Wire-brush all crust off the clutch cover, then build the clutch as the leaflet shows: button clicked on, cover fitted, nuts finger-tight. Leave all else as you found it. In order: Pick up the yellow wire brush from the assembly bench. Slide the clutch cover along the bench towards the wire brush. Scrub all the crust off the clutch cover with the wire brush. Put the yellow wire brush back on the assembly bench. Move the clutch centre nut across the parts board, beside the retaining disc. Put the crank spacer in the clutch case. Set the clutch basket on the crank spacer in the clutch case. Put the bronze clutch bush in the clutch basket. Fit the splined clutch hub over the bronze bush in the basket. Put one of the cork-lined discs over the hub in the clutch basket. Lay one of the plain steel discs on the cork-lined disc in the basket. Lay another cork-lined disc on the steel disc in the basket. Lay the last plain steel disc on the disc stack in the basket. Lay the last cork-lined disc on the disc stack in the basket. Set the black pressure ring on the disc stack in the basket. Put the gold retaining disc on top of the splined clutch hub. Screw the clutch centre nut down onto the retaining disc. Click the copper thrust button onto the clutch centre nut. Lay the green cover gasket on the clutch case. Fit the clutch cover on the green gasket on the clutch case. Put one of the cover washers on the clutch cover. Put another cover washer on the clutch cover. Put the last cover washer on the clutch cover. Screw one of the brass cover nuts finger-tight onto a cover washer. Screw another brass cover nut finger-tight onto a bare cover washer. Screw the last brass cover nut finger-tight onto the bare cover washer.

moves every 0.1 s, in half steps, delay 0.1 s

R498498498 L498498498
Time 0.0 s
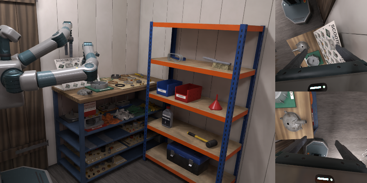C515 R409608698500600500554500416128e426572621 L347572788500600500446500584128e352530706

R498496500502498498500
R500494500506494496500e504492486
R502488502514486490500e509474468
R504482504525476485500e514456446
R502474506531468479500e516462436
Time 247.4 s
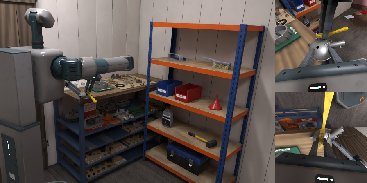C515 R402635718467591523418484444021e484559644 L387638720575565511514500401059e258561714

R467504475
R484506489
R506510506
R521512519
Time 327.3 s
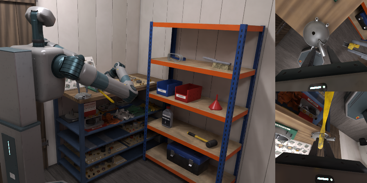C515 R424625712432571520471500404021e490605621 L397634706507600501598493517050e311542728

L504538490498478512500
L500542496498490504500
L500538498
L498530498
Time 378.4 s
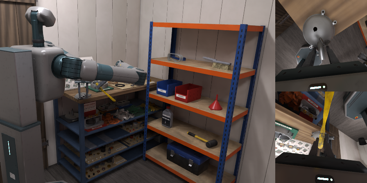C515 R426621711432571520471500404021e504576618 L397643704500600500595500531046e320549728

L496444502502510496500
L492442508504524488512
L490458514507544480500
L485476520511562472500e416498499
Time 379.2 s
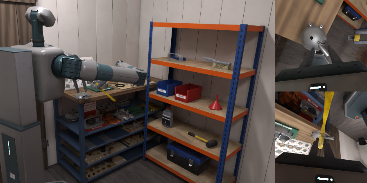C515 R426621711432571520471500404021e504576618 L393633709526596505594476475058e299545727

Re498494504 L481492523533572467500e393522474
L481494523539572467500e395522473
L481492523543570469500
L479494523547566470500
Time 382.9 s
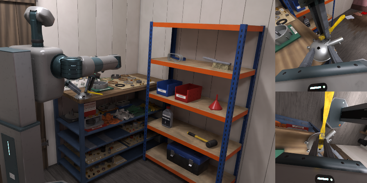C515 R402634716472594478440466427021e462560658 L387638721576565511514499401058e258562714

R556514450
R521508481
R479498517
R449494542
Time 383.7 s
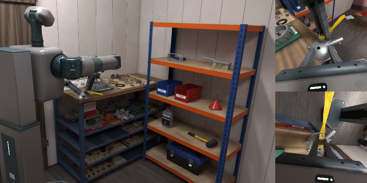C515 R402634716472594478440465428021e462561658 L387638721576565511515499401058e258562714

R556514450e557500468
R521508479e514502492
R479498517
R449494542
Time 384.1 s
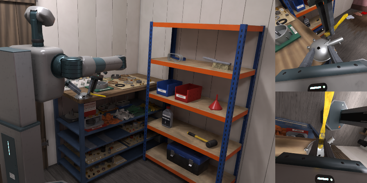C515 R409636710472593477440465428021e471560653 L387638721575565511515499401058e258562714

R447496544
R475506515
R521512481
R549516456
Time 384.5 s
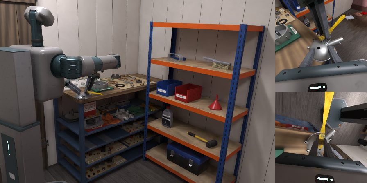C515 R402634716473594478440465428021e461560658 L387638721576565511515499401058e258562714

R556514450
R521508479
R479498517
R449496542
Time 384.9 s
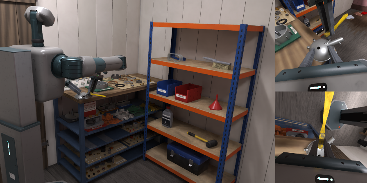C515 R409636710472593477440465428021e471561653 L387638721575565511515499401058e258562714

R449496544
R477506515
R519512481
R549516456
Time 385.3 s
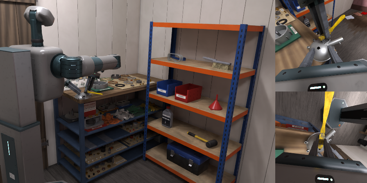C515 R402634716473594478440465428021e462560658 L387638721576565511515499401058e258562714

R556514450
R521508481
R479498517
R449496542
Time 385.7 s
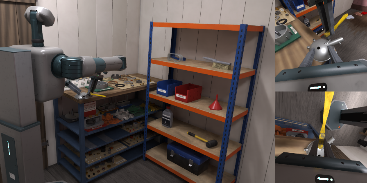C515 R409636710472593477440465428021e471561653 L387638721575565511515499401058e258562714

R449496544
R475506515
R519512481
R549516456
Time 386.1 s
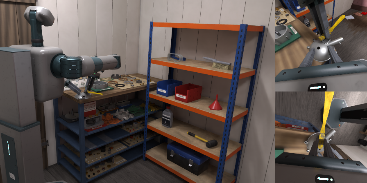C515 R402634716473594478440465428021e462560658 L387638721576565511515499401058e258562714

R556514450e559498466
R521508481
R479498517
R449496542
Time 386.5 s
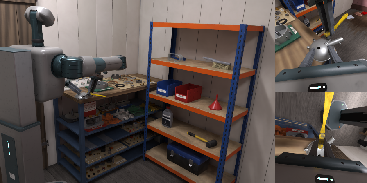C515 R409636710472593477440465428021e471560653 L387638721575565511515499401058e258561714

R449496544
R477506515
R517512483
R529514473
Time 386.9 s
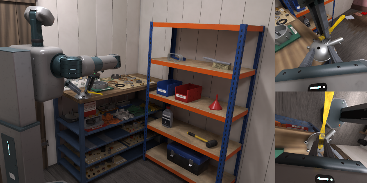C515 R402634716472594478440465428021e461560658 L387638721576565511515499401058e258562714

hold
hold
hold
R523508477
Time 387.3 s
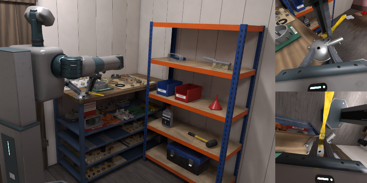C515 R405635713472593478440465428021e467560656 L387638721575565511515499401058e258562714

R537510465
R519508483
R481498517
R451496542
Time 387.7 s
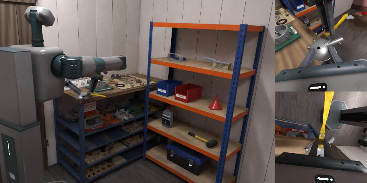C515 R409636710472593477440465428021e471561653 L387638721575565511515499401058e258562714

R447496544
R475506515
R519512481
R549516456
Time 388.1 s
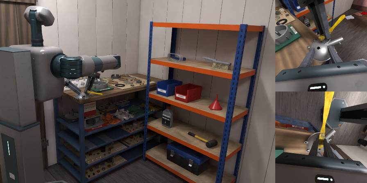C515 R402634716473594478440465428021e462560658 L387638721576565511515499401058e258562714

R556514450
R521508479
R479498517
R451496542
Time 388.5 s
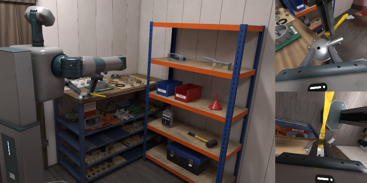C515 R409636710472593477440465428021e471561653 L387638721575565511515499401058e258561714

R449496544
R477506515
R519512481
R549516456e559500470
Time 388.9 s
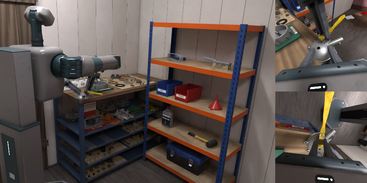C515 R402634716473594478440465428021e462561658 L387638721576565511515499401058e258562714

R556514450
R521508479
R477498515
R449494542
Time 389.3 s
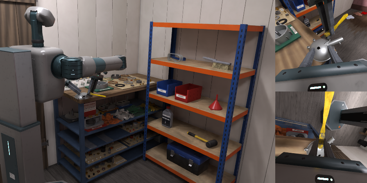C515 R409636710472593477440465428021e471560653 L387638721575565511515499401058e258562713

R449496544
R477506515
R521512481
R549516456
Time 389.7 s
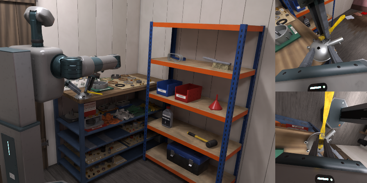C515 R402634716473594478440465428021e462560658 L387638721576565511515499401058e258562714

R556514450
R521508479
R479498517
R451496542
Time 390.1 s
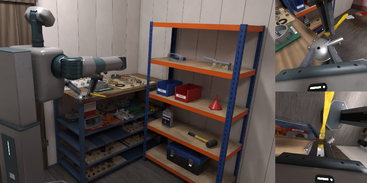C515 R409636710472593477440465428021e471561653 L387638721575565511515499401058e258562713

R449496544
R477506515
R521512481
R549516456
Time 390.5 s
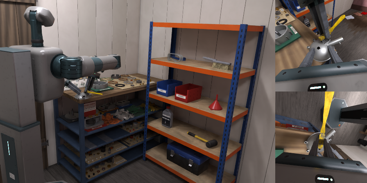C515 R402634716473594478440465428021e462560658 L387638721576565511515499401058e258562714

R556514450
R521508481
R479498517
R451496542
